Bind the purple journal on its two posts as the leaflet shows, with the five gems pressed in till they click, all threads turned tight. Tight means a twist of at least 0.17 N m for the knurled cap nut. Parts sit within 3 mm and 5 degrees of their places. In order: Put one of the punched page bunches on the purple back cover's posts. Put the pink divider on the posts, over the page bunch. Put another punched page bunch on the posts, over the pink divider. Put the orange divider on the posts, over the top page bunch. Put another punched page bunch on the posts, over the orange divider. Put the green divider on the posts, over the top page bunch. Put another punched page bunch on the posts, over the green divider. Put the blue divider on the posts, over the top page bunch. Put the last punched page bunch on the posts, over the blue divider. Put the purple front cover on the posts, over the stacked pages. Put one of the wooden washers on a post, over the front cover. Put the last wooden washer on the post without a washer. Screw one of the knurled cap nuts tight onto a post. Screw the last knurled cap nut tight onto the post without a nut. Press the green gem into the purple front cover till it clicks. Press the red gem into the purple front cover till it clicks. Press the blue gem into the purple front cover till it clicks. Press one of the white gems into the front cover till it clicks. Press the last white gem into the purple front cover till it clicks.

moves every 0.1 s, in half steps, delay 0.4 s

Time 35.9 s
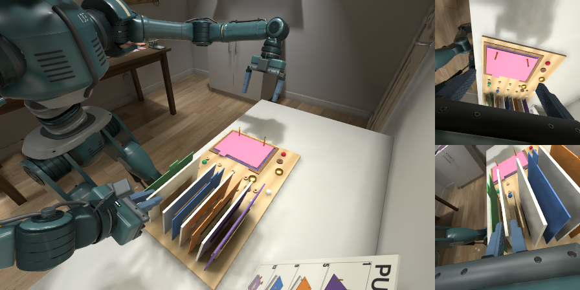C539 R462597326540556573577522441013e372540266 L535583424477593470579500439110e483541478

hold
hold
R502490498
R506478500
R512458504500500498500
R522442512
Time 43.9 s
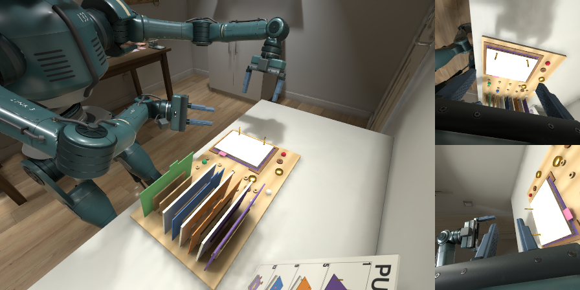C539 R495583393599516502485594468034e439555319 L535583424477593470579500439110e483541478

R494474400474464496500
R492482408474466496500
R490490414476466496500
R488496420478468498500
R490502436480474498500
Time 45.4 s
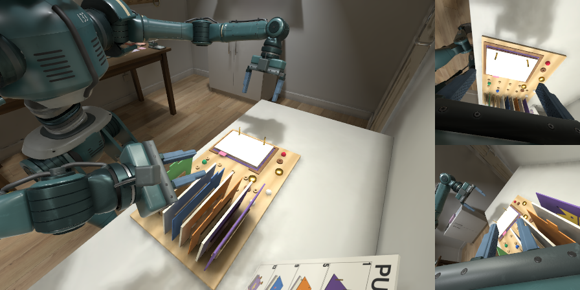C539 R488570322567535565545550426034e379543267 L534583424477593470579500439110e483541478

R484548434478474498500
R490532458486482498500
R496518478492490500500
R498508492496496500500
R500502500
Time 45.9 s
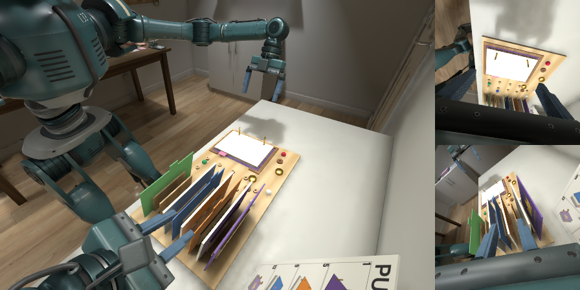C539 R482581295545551574571529436034e384546268 L535583424477593470579500439110e483541478

hold
hold
hold
R502502506500500500478
R506506512
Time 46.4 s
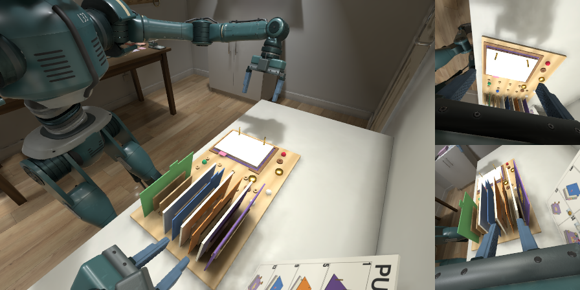C539 R480585289539555574577524441034e387546269 L535583424477593470579500439110e483541478

R510514520
R514520528
R516522532
R516522534
R516524532
R516524532500500498500
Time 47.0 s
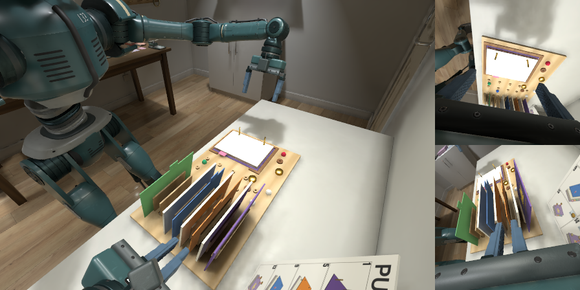C539 R482588292539555574577524441012e388547270 L535583424477593470579500439110e483541478

R516522532
R516520528
R512516520
R506510512e506498502
R502504506
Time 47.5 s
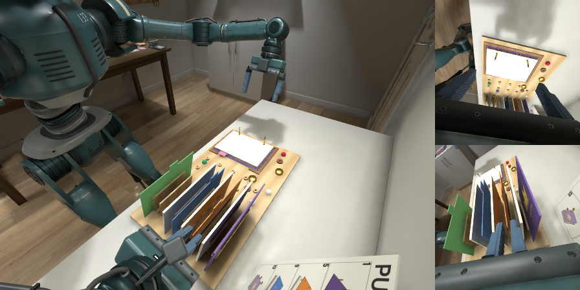C539 R487594302539555574577524441012e391551272 L535583424477593470579500439110e483541478

hold
hold
R500500500500500500488
hold
hold
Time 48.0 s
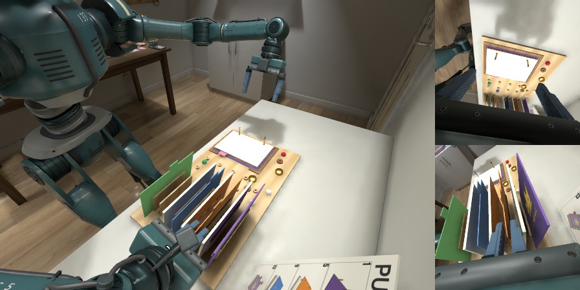C539 R489597306539555574577524441012e394552273 L535583424477593470579500439110e483541478

hold
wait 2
R502490500
R506478500
R512460502
R520446512
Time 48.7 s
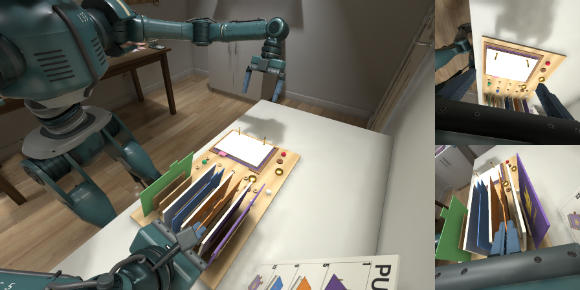C539 R489597306539555574577524441001e394552273 L535583424477593470579500439110e483541478

R542442538
R562448564
R572454576
R576454580
R576454582
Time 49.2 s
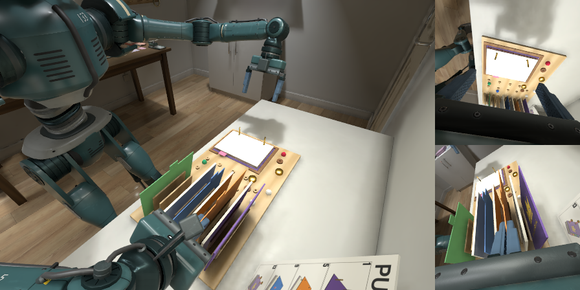C539 R492589307539555574577524441001e396549272 L535583424477593470579500439110e483541478

R574456582500502500500
R566462586504508500500
R554468592508516500500e540482532
R524488584516532502500
R494506574524544504500
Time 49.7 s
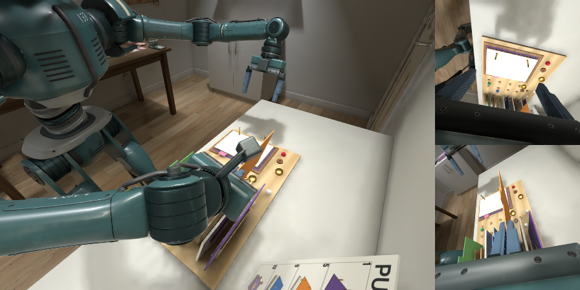C539 R511575327539555574577524442001e415545281 L535583424477593470579500439110e483541478

R480516562526546504500
R478514552524540502500
R482510540520530502500
R486506528514518502500
R488504526510510502500e522414518 Le500498500
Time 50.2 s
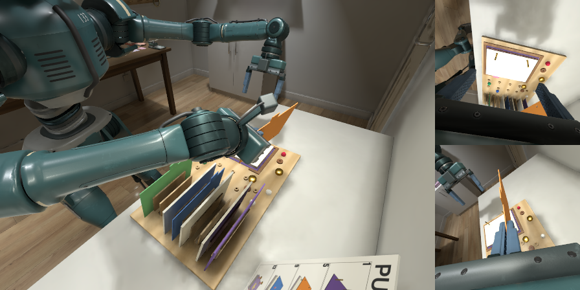C539 R521570351554548569562533429001e421542286 L535583424477593470579500439110e483541478

R494504512506510502500e524408526
R498504502504510502500e516432524
R498506502504512502500
R496504514506514502500
R490506524510518502500
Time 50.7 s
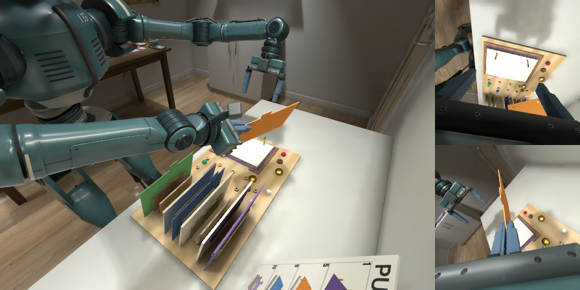C539 R517572362569538561544546422001e422526285 L534583424477593470579500439110e483541478

R488508530514526502500e530458554
R486512536516532502500e530482548
R482516544520536502500e534506548
R478518552524542504500e536534542
R474520562526548504500e542568546
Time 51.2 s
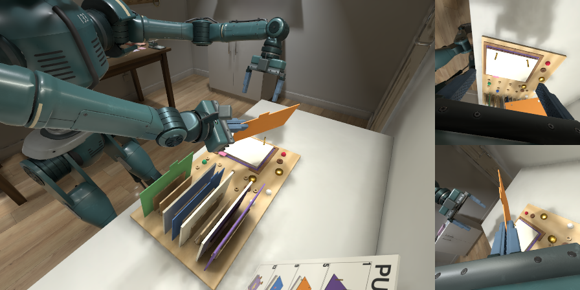C539 R516573366576535555533551421001e428509296 L535583424477593470579500439110e483541478

R468524568530554504500e548584566
R466526570532556504500
R468530570534554502500
R472540560536546498500
R480550550536536492500
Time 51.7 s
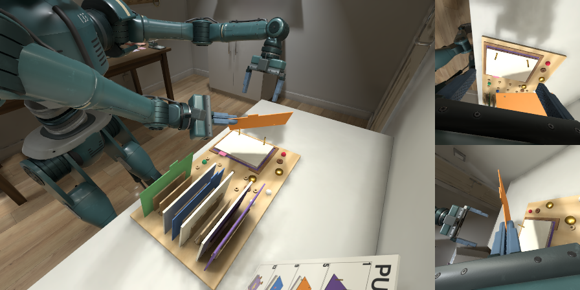C539 R510577379591529530503568427001e438514308 L535583424477593470579500439110e483541478

R490560536536522484500e490606550
R496566526536510480500e474616524
R500568516534504478500e464610512
R502562510530500478500e464588512
R502548508520498482500e468564510
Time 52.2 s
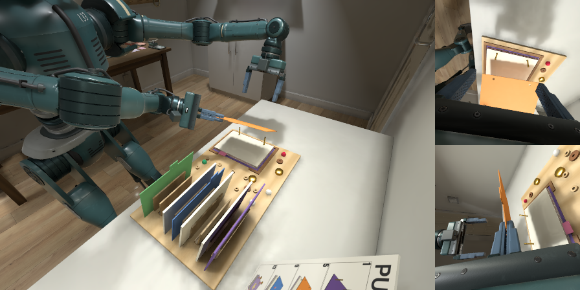C539 R502588397597526496475588460001e446540332 L535583424477593470579500439110e483541478

R502530504512498488500e478542506
R502514502e488520502
Re496506500
R500500500500500500500
hold
